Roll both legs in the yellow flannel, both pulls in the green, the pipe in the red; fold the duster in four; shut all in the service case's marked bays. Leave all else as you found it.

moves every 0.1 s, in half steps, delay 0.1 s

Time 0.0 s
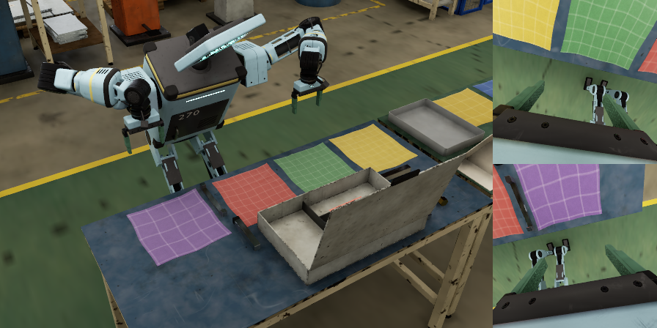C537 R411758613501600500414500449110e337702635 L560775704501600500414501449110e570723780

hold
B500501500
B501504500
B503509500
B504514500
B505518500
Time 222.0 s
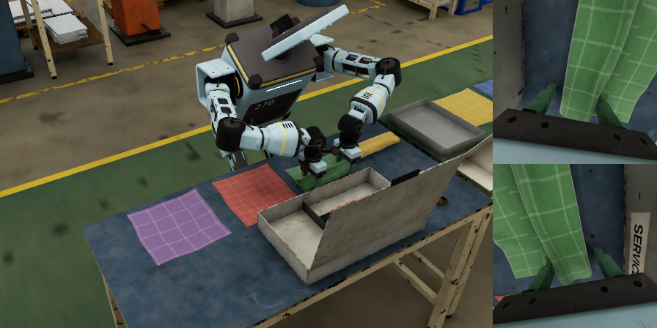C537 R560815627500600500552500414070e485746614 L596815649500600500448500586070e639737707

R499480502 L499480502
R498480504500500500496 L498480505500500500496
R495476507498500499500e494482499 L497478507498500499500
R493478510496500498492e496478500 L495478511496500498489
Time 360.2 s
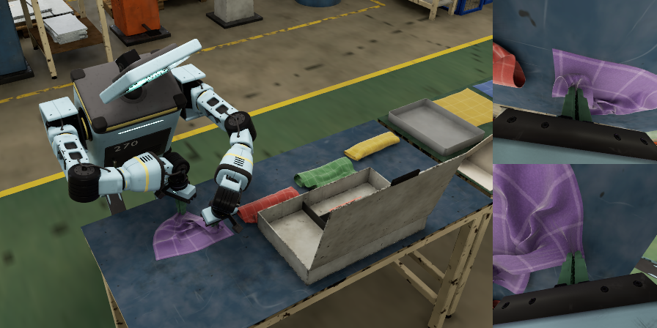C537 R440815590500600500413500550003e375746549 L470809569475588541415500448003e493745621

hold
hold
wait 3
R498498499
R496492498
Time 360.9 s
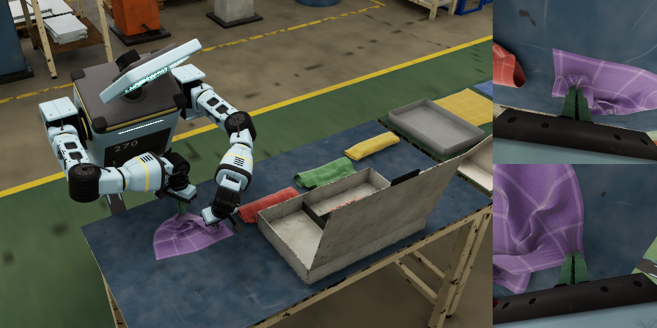C537 R440815589500600500413500550003e375746549 L470809569475588541415500448003e493746621

R493484497
R492476499
R492478499
R495484498
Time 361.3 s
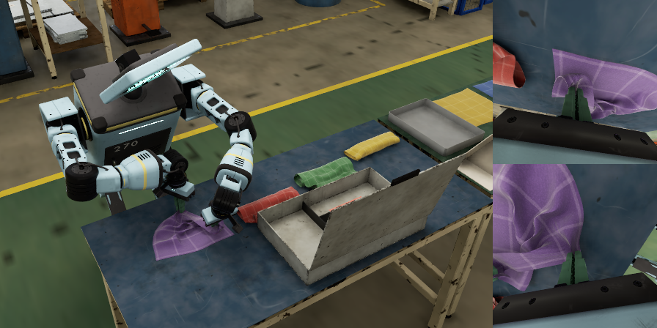C537 R439812589500600500413500550003e374745549 L470809569475588541415500448003e493745621

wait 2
R500500500
hold
R500498500
R496494498500494500500 L497494503498500499500
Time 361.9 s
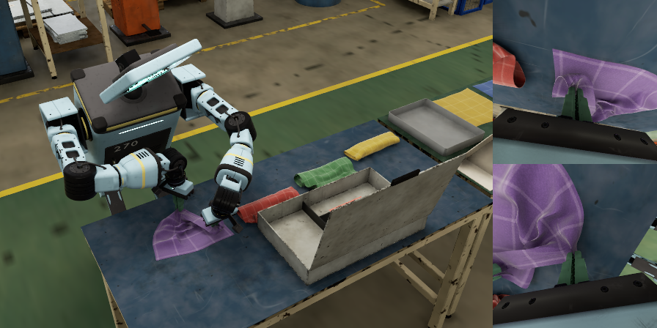C537 R438810589500600500413500550003e373744548 L470809569475588541415500448003e493745621

R490490498500488500500e491488496 L494486508496500498500
R480482496500480500500e483482495 L491476516493500497500e522464519
R472474494500474500500 L488468523491500496500e527454527
R469468491500468500500 L483460528488500492500e532458532
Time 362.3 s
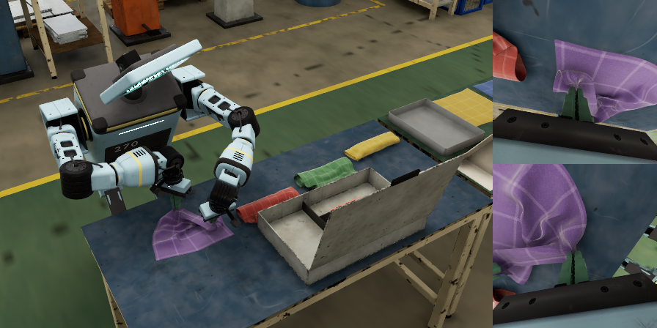C537 R435807588500600500408500540003e371741548 L469805572477590538415500448003e496742623

R466470492499464502500e481494494 L480464530488500492500e531462533
R466470492500464500500e465486489 L479464532490500493500
R466472492500466500500 L481466533490500493500
R468474493500468500500 L479472532487500494500
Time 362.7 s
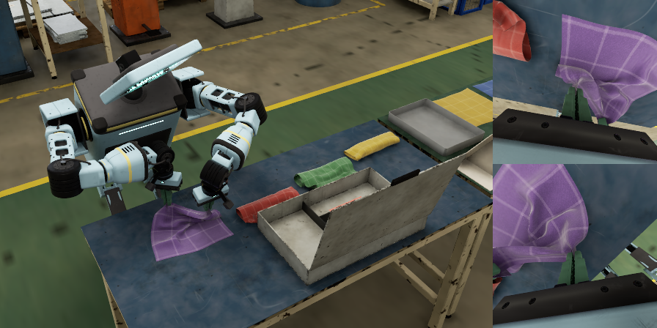C537 R428800586501600500401501515003e364738545 L464797579482594530415500448003e502732631

R466480494500468500500 L477482536489500495500
R466478492500466500500 L477480536490500493500
R465478491500464500500 L475480537490500493500
R464480493500466500500 L473482541490500493500
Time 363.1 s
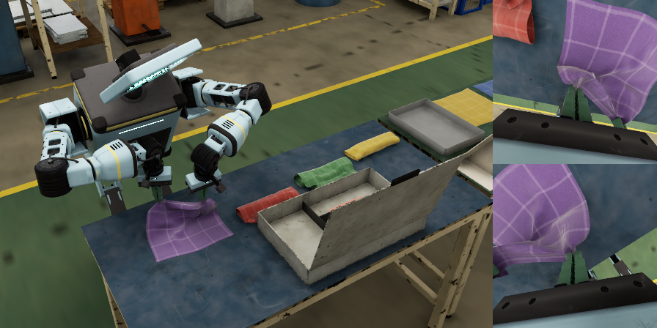C537 R420795584501600500401501489003e356736543 L459792586487597521415500448003e506725637

R468484494499468502500 L473486541489500495500
R470488498499472502500 L476490540489500495500
R476492500500478500500 L477494538492500494500
R478498505500482500500e483494499 L477500538492500494500e501480513
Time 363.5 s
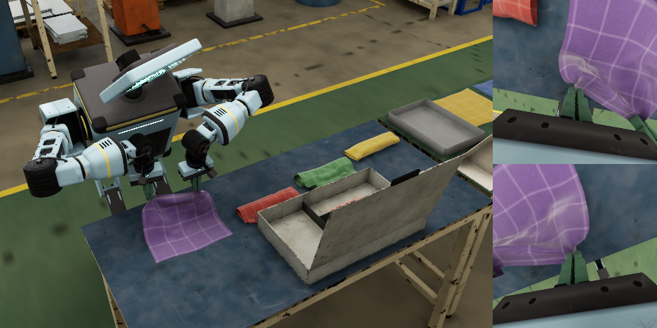C537 R413792583500600500406500465003e348735542 L453789596493599512415500448003e509720643

R481504509500484500500 L477506538491500496500e499480513
R482508512500486500500 L476510540493500497500
R481510513501488503500 L476514540493500495500
R481510513501490503500 L477516538493500495500
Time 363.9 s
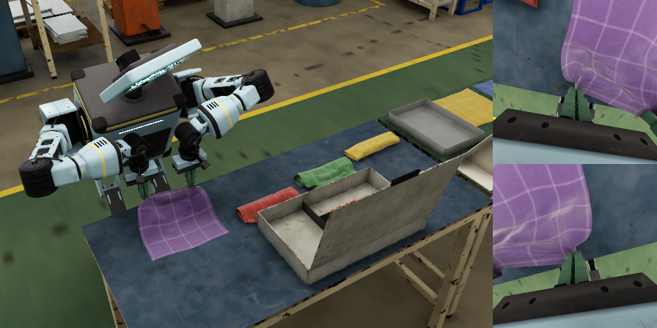C537 R409793585500600500411500455003e346735542 L448791604496600507415500448003e509717645

R483512514500490500500 L477516536493500497500
R485512513500492500500 L481516533493500497500
R486510511500494500500 L483516528495500498500
R490506509500496500500 L487512518496500498500
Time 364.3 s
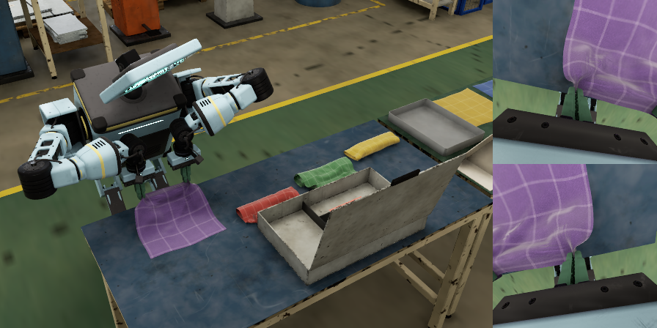C537 R405796589500600500414500449003e344736541 L443795612499600501415500448003e508715644

R493504506500496500500 L492508514
hold
R500502500
hold
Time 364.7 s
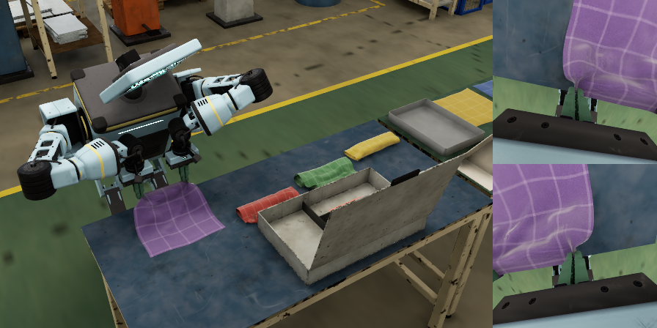C537 R404796589500600500415500448003e344737541 L441796614499600500415499448003e507715644

hold
hold
R502494496502500501500 L503496497
R504490491504500502500 L507490490504500502500
R505484483507500505500 L508484482507500503500
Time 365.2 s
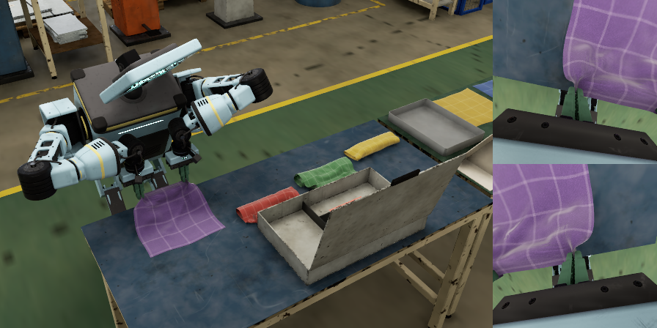C537 R405795589500600501415500447003e344737541 L442795613499600500415500448003e508715644

R508480477510500507500 L511480476511500505500e501498503
R511478474512500508500 L515480472513500506500
R515480472512500508500 L516480468512500508500
R518484464511500509500 L519484462514500508500
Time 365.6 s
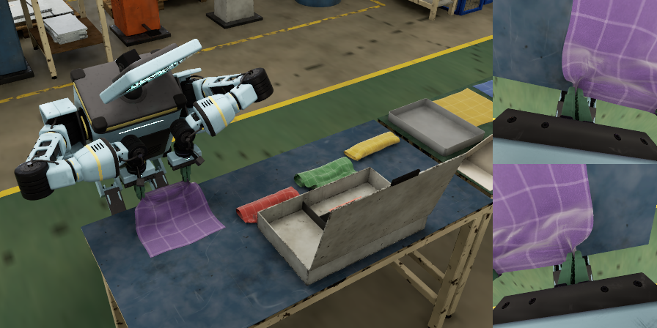C537 R406792585496600508415501447003e343736541 L444792608496600507415500448003e508716645

R520488459513500510500 L520488459514498508500
R522492455516500509500 L520492454516498509500
R523494453516500509500e515506500 L523494453516500507500
R521500457512500508500e517502501 L521500457513500506500e490516478
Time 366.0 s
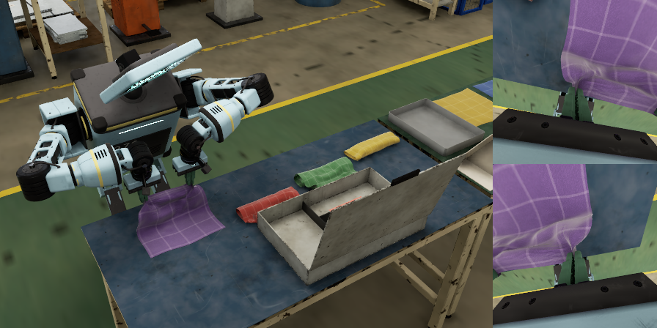C537 R411789575488597520415501448003e345738541 L449789598487597520415500447003e508721641

R519506462510500507500 L519506462510500507500e491514481
R519514467508500506500 L520512465508500506500
R518520469508500506500 L519520467509500504500
R518522469508500506500 L519522467507500503500
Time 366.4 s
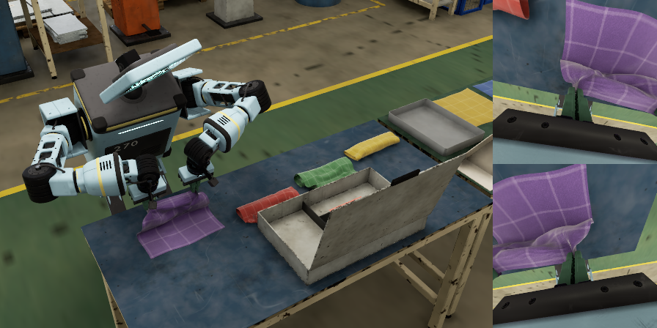C537 R416790567483594528415500448003e349741541 L454790590483594528415500448003e505726636

R517526466507500505500 L517526466508500506500
R520532465508500506500 L520532465508500506500
R522536466508500506500 L523536462509500504500
R521540468508500506500 L521540463509500504500
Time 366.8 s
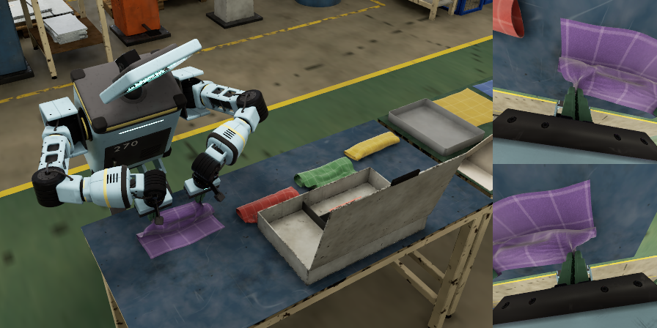C537 R420797559479591535415500448003e356746542 L458797582479592534415500448003e502733630

R518542469508500506500 L519540467508500506500
R516540474508500506500 L517538472508500506500e475528473
R514534478507500503500 L514534478507500503500e476526476
R510528483505500502500 L509528484505500502500e481522483
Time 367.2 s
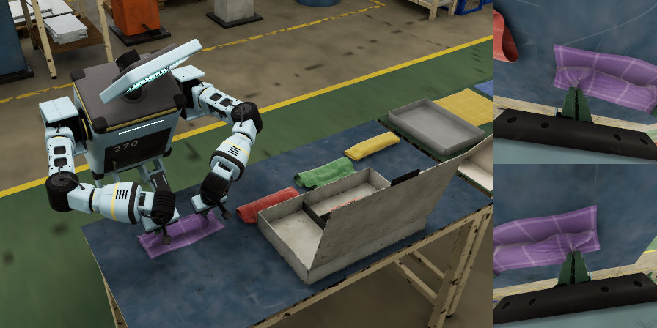C537 R424805553475588541415500448003e363752544 L462805575475588541415500448003e497741624

R508520488 L505520489504500502500e486518487
R504510495 L502510495
R501502498500500500500 L501502498
hold
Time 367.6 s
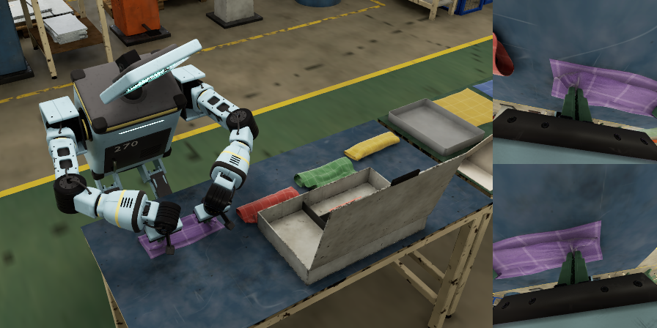C537 R425809551474587543415500448003e365753545 L464809573474587543415500448003e495743622

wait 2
R500500500
R498494504 L498496504
R494486508498500499500 L493486510498500499500
R490472517496500498500 L487472518496500498500
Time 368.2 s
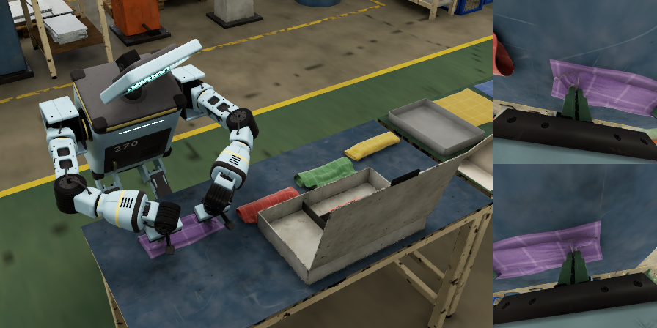C537 R425808551474587543415500448003e364753545 L463808574474587542415500448003e496742623

R483462528495500498500e472472490 L483460529495500498500
R478456534495500498500e467468490 L479458537495500498500
R477458536495500496500e465472491 L478458540495500498500
R477464538493500495500 L475464541493500495500
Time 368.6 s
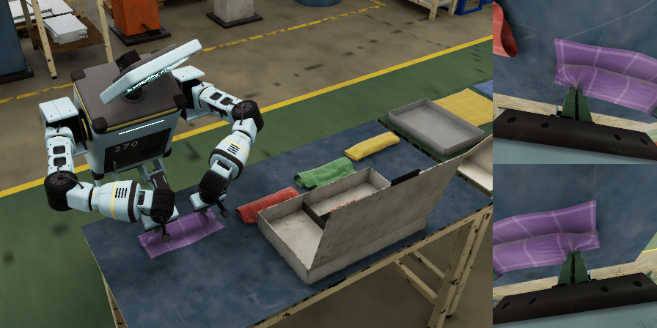C537 R422801557475589539415500448003e359748543 L460801580476589539415500448003e500736628

R473472541493500495500 L474472543493500495500
R473476545493500495500 L473476545493500497500
R470480548493500497500 L472480549493500497500e517470530
R470482548491500496500 L472484549493500495500e511468525
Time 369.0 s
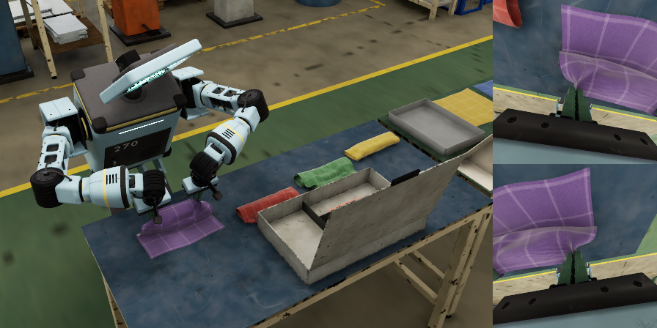C537 R416794566479592534415500448003e351744541 L454794589479592534415500448003e505730634

R471486546493500495500 L473488545493500495500
R475494541495500496500 L475494541495500498500
R477504538496500498500 L477502538496500498500
R478508534496500498500 L480510535496500498500
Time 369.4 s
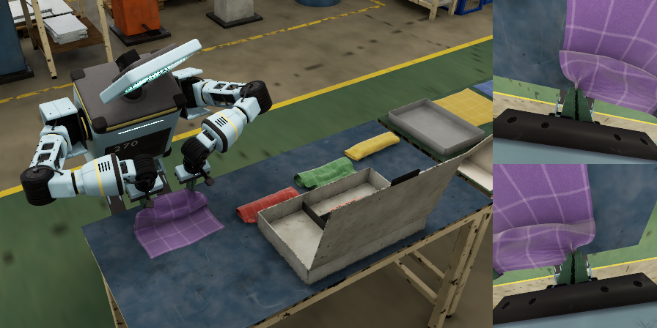C537 R410792577483594528415500448003e344741541 L447792600482594529415500448003e508724639

R479512532 L481512533496500498500
R483514528498500499500e494500499 L483514528
R487514520e494498499 L488514521499500497500
R494510508 L496510509500500500500
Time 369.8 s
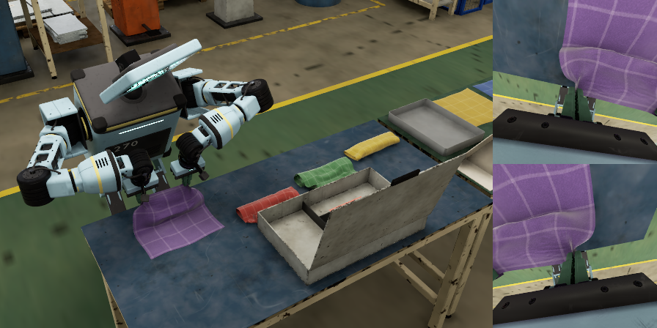C537 R405795583484595526415500448003e342742541 L443795607484595527415500448003e508724640

R502508496504500502500 L503506497504500502500
R509506484508500506500 L511506485509500504500
R515504476512500508500 L515504476512500508500
R517502471514500508500 L517502471514500508500
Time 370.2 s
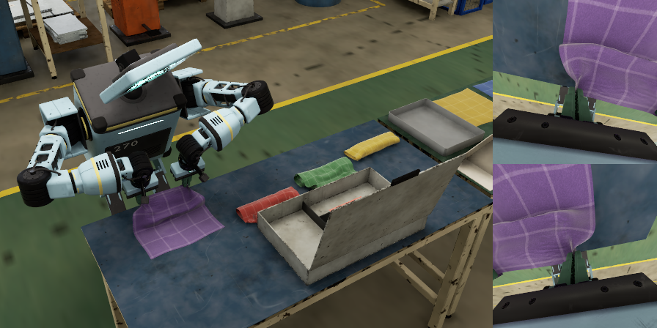C537 R406796582482594530415500448003e344744541 L444796605481593530415500448003e508727639

R518502469516500509500 L517504471514500508500e492518483
R517504471514500508500 L517504471514500508500e490516483
R517508471513498510500 L517506471514500508500e487518479
R517510471513498510500 L518510469515500506500e485522476
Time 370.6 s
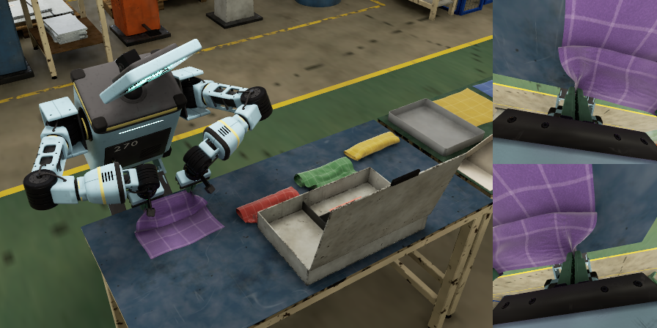C537 R410797575476588541415501448003e348747541 L448797599475588540415500448003e506731635

R519514471514500508500 L518514469515500506500
R517514471512502508500 L518514469514500508500
R517514471512500508500 L517514471514500508500
R517516472512500508500 L517516471512500508500
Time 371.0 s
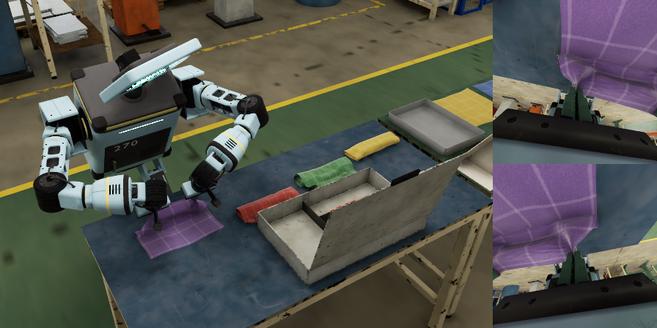C537 R414799570471582548415500448003e353749542 L452799593470582549415500448003e504736631

R516522474512500508500 L517520472512500508500
R516524474512500508500 L517524472512500508500
R516526474512500508500e539514511 L517526472511500505500
R514524478510500507500e536504512 L513522475509500504500
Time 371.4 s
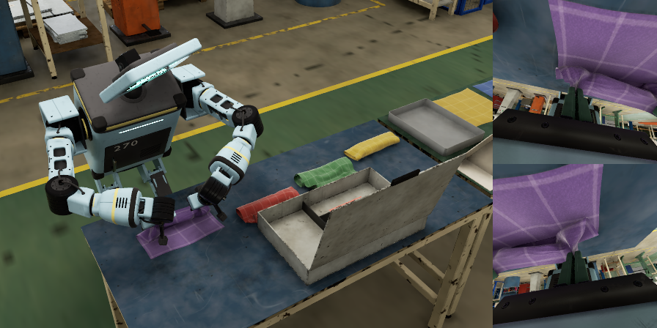C537 R418804563466574557415501448003e362755544 L456804586465574557415500448003e497745624

R509516484507500505500e526500510 L509516484507500503500
R506508492e517498505 L506510492504500502500
L502506496502500501500
hold
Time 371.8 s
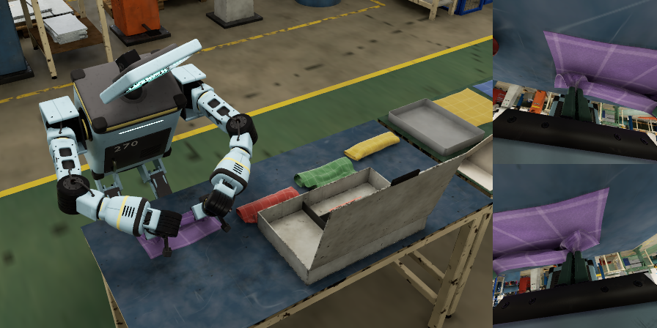C537 R420807560463571561415500448003e367755546 L458807583463571560415500448003e494749621

hold
R502500495 L502498496
R507498490 L506498492
R508498486 L508496486
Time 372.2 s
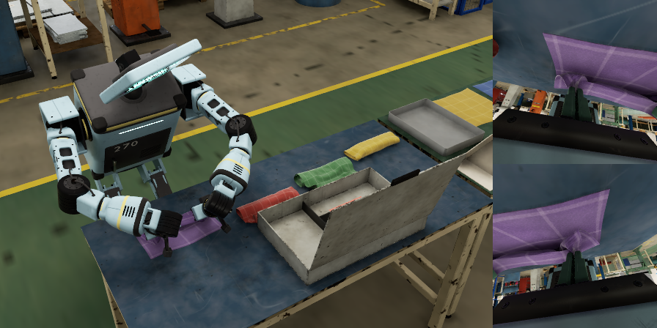C537 R420807560463571560415500448003e367755546 L458807582463571560415500448003e494749621

R510496483 L509496484
R509496484 L508496486
R508498488500498500505 L507498490500500500510
R503500493 L505498493500500500506
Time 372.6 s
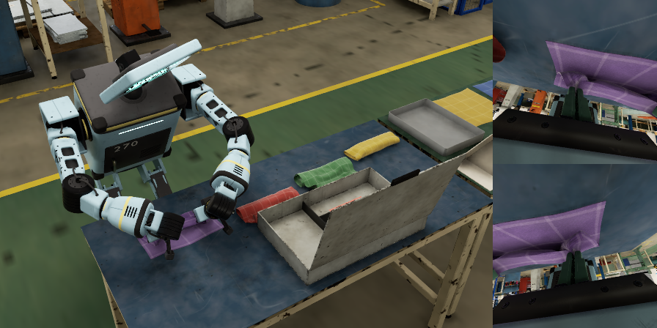C537 R422806556463571560415500448003e371755547 L460806579463571560415500448003e491750619

R500500496500500500514 L505500498500500500515
R497500497 L504500500
R495500496500500500509 L505500502500500500513
R495500496 L505500502
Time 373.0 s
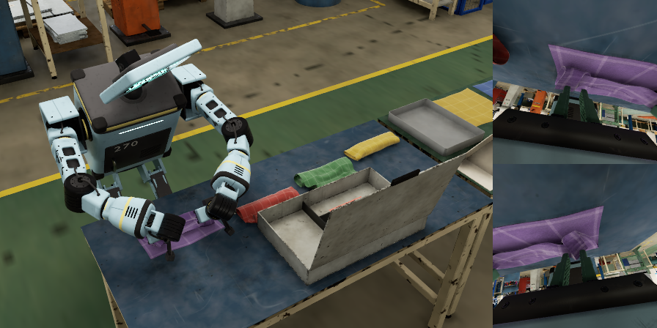C537 R422806555463571560415500448020e371755548 L461806578463570560415500448019e491750619

R496498494 L506498501498500499500
R503492488496500498500 L510492491495500498500
R508484482492500494504 L514484484492500494504
R512474479486500492500 L514474482488500492500e502468501
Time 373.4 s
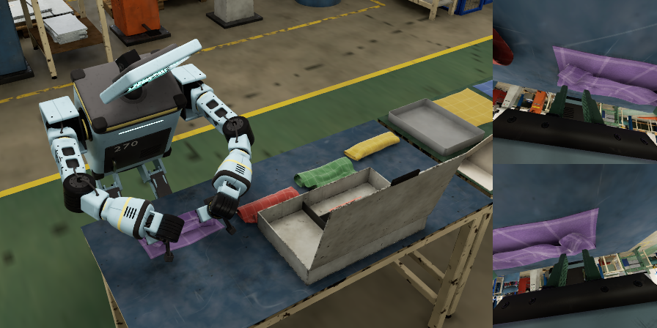C537 R422805553464572559415500447032e371753547 L463805578464573559415500448033e491748620

R509470480483500490500 L513470482484500491500
R505468489481500489500 L509468491481500489500
R499470497482500487500 L504470500482500487500
R494470504482500487500e460462487 L499470506480500487500
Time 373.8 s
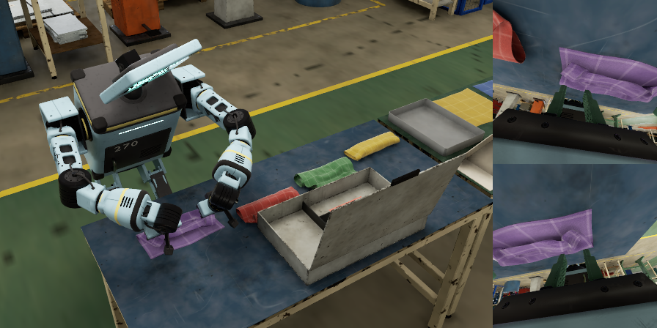C537 R424800550469581550415500447032e368748546 L465800575469580551415500448033e494741621

R490470507480500487503e457458488 L496472509479500488503
R491472509478500486500 L496472514477500488500
R491476511480502487500 L495476515479500488500
R489478515480502487500 L493478516479500488500
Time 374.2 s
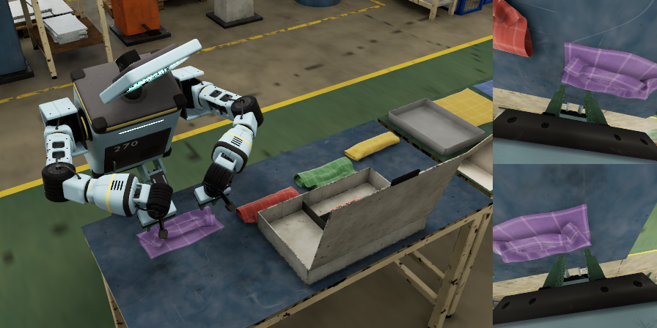C537 R422793551479591535415500447035e356738543 L465792577479591535415500448036e502730630

R486480518478500486500 L491482520478500486500e520458535
R484482521477500488500 L487484525478500486500e517456536
R485484524479500488500 L486486527479500488500
R487490520485500489500 L491488520484500491500
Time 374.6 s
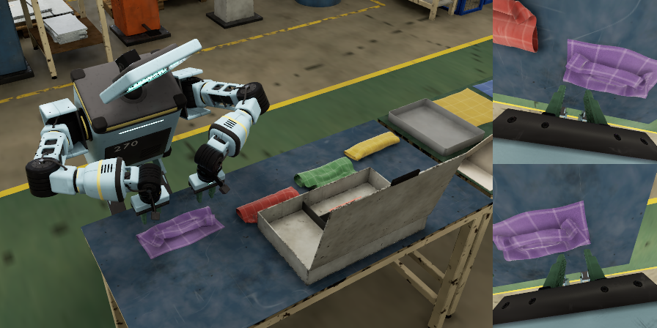C537 R419788555488598519415500448035e347733542 L462789582488597519415500448036e506722638

R490492513490500493500 L494492513490500493500
R495496507495500498500 L495496507495500498500
L498498504498500499500
hold
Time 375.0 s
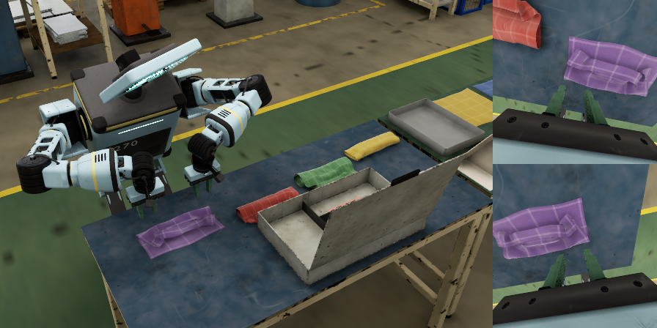C537 R417787558493599512415500448035e344731542 L461787585492599512415500448036e507719641

hold
R500502500500496500500 L500502500500504500500
R500504500500492500497 L500504500500506500497
R502506501498488499500 L498506499500512500500
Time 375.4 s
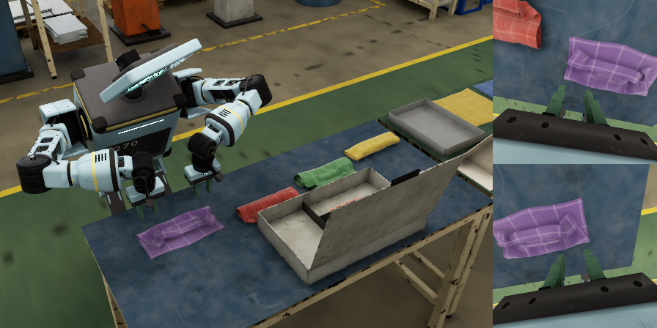C537 R417787558493599512415500447035e345732542 L461787585493599512414500449036e507719641

R502508501499484497500 L498508499498518499500
R501510503499478497500 L497512501496522498500
R501512503496474498497 L497514503496526498497
R502516505496470498500 L496514500498530499500
